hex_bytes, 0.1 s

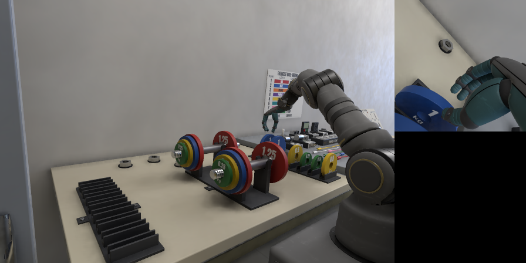R 334 160 1017, 0 100 0, -58 0 82, 21, tips 13 22 105, 20 56 105, 5 56 106. Base. Camera 301, 1 18 98, 100 -4 0

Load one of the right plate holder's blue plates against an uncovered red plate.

7F9801890800800800BCB800800800800800800800800800800800800
